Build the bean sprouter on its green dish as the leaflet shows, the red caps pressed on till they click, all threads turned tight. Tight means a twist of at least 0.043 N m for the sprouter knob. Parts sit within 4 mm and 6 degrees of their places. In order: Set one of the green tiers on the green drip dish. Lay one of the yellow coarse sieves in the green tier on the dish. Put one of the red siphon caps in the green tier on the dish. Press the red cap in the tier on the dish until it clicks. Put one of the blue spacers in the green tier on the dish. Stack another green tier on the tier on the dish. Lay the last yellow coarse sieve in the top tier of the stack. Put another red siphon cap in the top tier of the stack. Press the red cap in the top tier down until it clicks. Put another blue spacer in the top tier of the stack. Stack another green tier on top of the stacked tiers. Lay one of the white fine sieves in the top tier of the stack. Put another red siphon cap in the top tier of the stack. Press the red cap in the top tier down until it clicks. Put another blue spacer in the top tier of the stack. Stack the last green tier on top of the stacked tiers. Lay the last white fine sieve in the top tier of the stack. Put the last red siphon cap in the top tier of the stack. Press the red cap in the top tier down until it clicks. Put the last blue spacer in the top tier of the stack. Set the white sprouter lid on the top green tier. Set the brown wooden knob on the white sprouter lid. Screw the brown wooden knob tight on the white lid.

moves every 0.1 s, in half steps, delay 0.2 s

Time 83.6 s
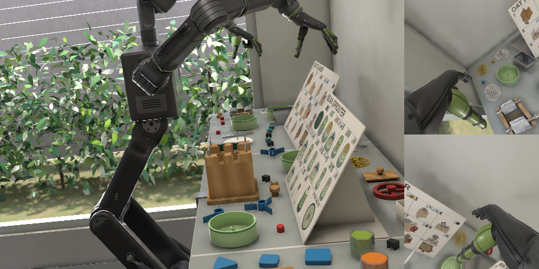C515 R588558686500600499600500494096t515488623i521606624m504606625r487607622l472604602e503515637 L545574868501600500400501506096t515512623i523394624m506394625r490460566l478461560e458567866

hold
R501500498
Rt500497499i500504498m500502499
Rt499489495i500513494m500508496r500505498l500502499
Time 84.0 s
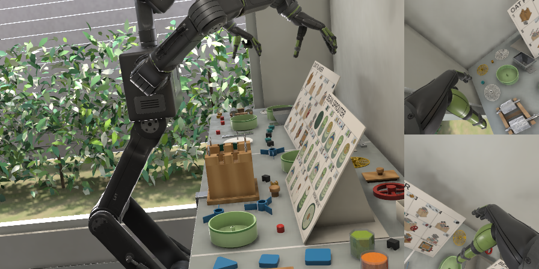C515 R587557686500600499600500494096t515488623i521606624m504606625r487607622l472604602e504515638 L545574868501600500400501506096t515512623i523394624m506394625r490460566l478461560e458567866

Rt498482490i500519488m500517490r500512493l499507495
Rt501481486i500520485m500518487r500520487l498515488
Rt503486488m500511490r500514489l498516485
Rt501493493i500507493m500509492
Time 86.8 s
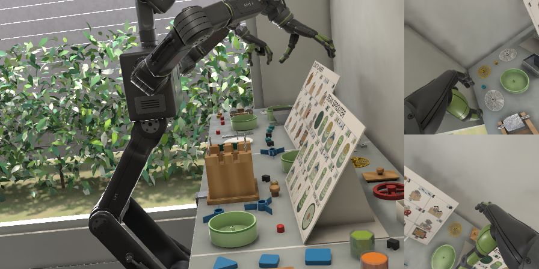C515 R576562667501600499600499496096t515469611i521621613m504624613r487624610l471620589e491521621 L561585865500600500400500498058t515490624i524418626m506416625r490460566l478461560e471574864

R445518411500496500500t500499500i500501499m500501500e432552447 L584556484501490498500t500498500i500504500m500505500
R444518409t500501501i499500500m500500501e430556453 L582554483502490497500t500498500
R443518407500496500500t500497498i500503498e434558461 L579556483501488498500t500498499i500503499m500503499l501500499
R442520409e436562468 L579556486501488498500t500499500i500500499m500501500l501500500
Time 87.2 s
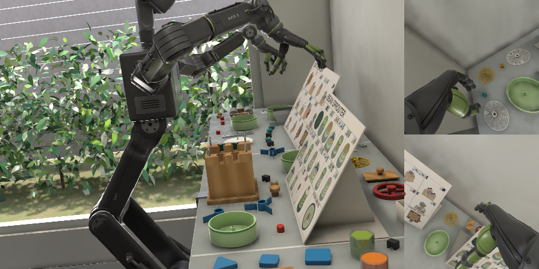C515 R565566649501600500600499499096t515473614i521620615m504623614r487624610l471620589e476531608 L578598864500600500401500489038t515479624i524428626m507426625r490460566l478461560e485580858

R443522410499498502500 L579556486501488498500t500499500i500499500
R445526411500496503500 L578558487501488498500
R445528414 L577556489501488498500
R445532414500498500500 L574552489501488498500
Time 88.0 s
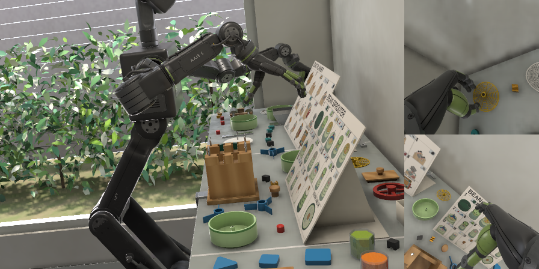C515 R541578610500600500600500503096t515470613i521623613m504623614r487624610l471620589e448560598 L612622858499600500404499473034t515478624i524428625m506429625r490460566l479461560e515584835

R451546423498496499500e469548511 L499500502
R451546423498496499500e470542512
R450548421
R450548421499498502500
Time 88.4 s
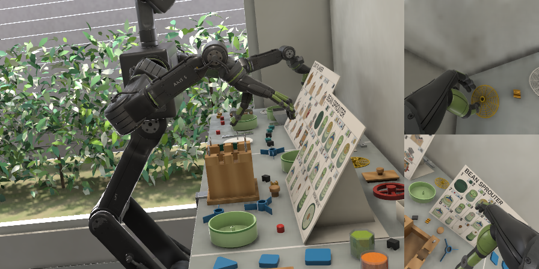C515 R530589592500600500600500506096t515470613i521623613m504623614r487624610l471620589e439572600 L615624858500600500404500471034t515478624i524428625m506429625r490460566l479461560e518582832

R451548423500496500500
R451546423500496500500e492518507
R449546422
R451548423498498499500
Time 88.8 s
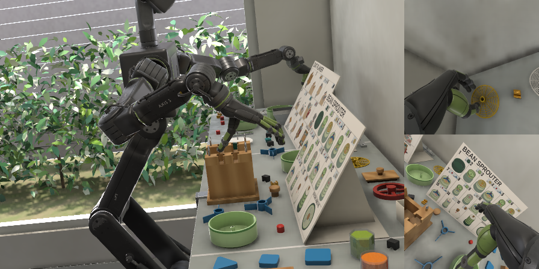C515 R519600575500600501600500508096t515470613i521623613m504623614r487624610l471620589e434578603 L615624858500600500404500471034t515478624i524428625m506429625r490460566l479461560e518582832

R452546425498496499500
R455542427
R464534442497498500500
R472524461
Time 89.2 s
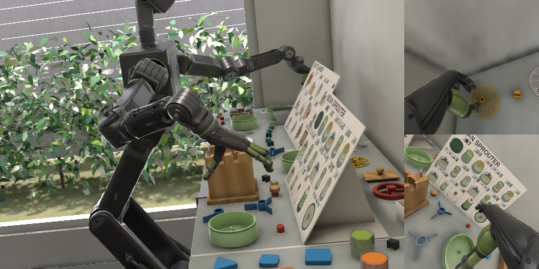C515 R508611557500600501599500510096t515470613i521623613m504623614r487624610l471620589e434580603 L615624858500600500404500471034t515478624i524428625m506429625r490460566l479461560e518582832

R483510479
hold
hold
hold
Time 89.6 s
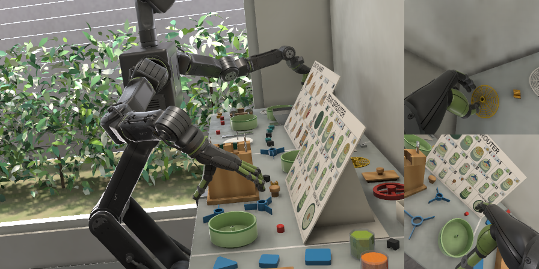C515 R502617547500600500599500511096t515470613i521623613m504623614r487624610l471620589e436577602 L615624858500600500404500471034t515478624i524428625m506429625r490460566l479461560e518582832

hold
hold
R498496503 L496496502
hold
R498496503
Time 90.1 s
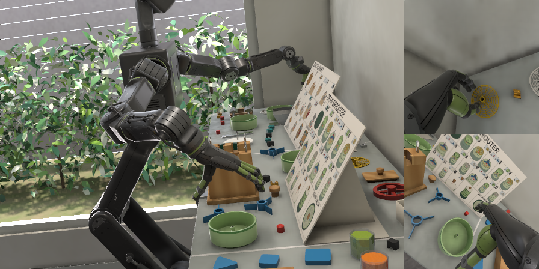C515 R502617547500600500599500511096t515470613i521623613m504623614r487624610l471620589e436577602 L615624858500600500404500471034t515478624i524428625m506429625r490460566l479461560e518582832

R498496503 L498500503
hold
R496506505e502512501 L499506502
R494526508 L501522506
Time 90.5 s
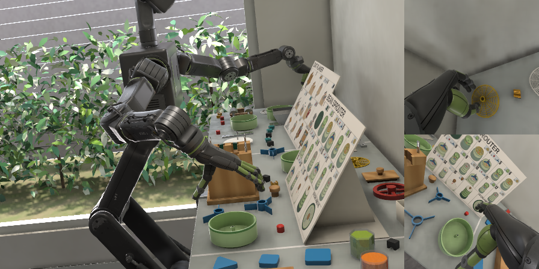C515 R502617548500600500599500511096t515470613i521623613m504623614r487624610l471620589e436577602 L614624858500600500404500471034t515478624i524428625m506429625r490460566l479461560e518583832

R493544509 L503538510
R495554506500498500500 L503546510
R498558503 L501548506
R499554502 L499542504
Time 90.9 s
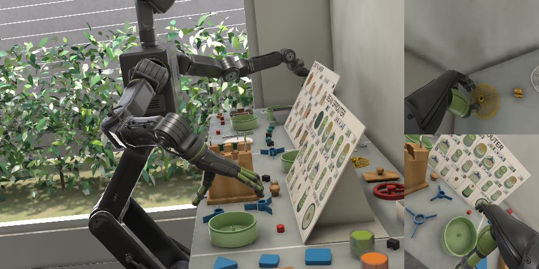C515 R501623549500600500599500511096t515470613i521623613m504623614r487624610l471620589e435581603 L615629859500600500404500471034t515478624i524428625m506429625r490460566l479461560e519583831

R499544502 L499534502
R498530503 L497524500
R498518503 L496514502
L498506503
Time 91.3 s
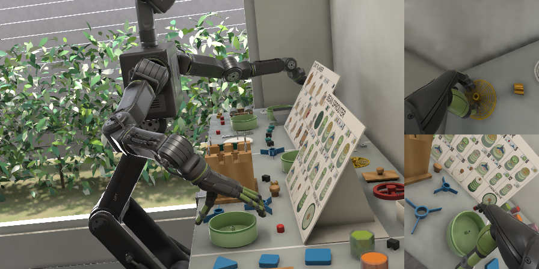C515 R501635549499600500599501512096t515470613i521623613m504623614r487624610l471620589e436584604 L615638859500600500404500471034t515478624i524428625m506429625r490460566l479461560e521583827

R499498502
hold
hold
hold
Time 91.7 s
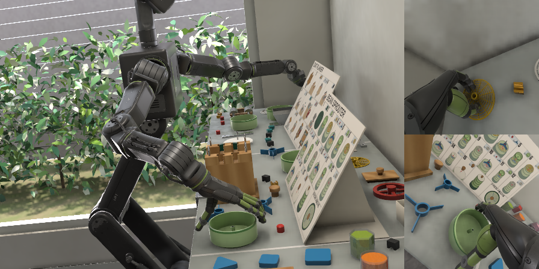C515 R501638549500600500599500512096t515470613i521623613m504623614r487624610l471620589e436585604 L615640859500600500404501471034t515478624i524428625m506429625r490460566l479461560e522582826

R500496503t500502501i500497502m500497502r500497503l501496504 Lt500497500i500503500m500503500
R503496502t500504503i500496504m500495504r500495504l501495505 Lt500496500i500505500m500505500
Ri500496503r500495504l501495505 Lt500495500m500505500
Ri500495504m500495504r500494504l500495504 Lt500496500i500505500m500505500
Rt500502501i500494504m500495504r500494504l500495504 Lt500496500i500505500m500505500
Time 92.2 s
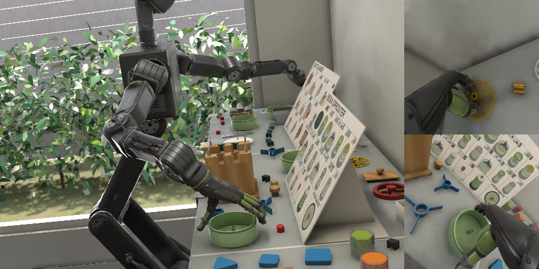C515 R502638549500600500599500512096t515473615i521620616m504619617r488620613l472616593e436585604 L615640859501600500404501471029t515475624i524431625m506433625r490460566l479461560e522582826

Rt500502501i500495503m500494503r500494504l500495504 Lt500496500i500505500m500505500
Rt500504502i500494504m500494503r500494503l500495504 Lt500495500i500506500m500505500
Rt500504502i500494503m500494503r500494503l500495503 Lt500495500i500506500m500505500
Rt500504502i500499500r500494503l500493505 Lt500495500i500506500m500505500
